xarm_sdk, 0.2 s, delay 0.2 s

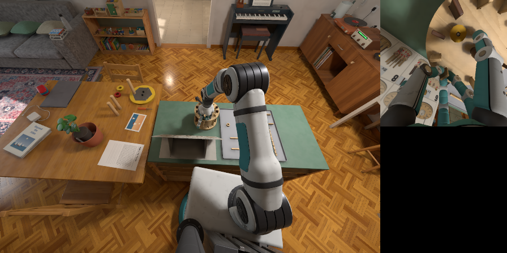R 594 211 166, 4 -2 -100, -7 -100 2, 6, tips 0 -12 147, 89 -29 145, 8 7 147, -7 8 147, -89 -29 145. Base. Camera 9 202 995, 50 10 -86, 20 -98 0
arm.set_servo_cartesian([593.6, 211.5, 165.8, 179.1, -2.2, -4.2])
arm.set_gripper_position(31)
arm.move_thumb(0.0, -11.8, 146.5)
arm.move_index(89.2, -29.1, 145.4)
arm.move_middle(7.6, 7.3, 147.0)
arm.move_ring(-6.5, 8.0, 146.6)
arm.move_little(-88.7, -29.2, 145.4)
base.move(0.0, 0.0, 0.0)

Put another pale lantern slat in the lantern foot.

arm.set_servo_cartesian([594.6, 208.2, 185.6, 179.0, -2.0, -4.7])
arm.set_gripper_position(84)
arm.move_thumb(0.0, -16.9, 146.5)
arm.move_index(93.1, -30.6, 143.4)
arm.move_middle(10.6, 11.3, 146.9)
arm.move_ring(-9.8, 11.8, 146.5)
arm.move_little(-92.6, -30.2, 143.4)
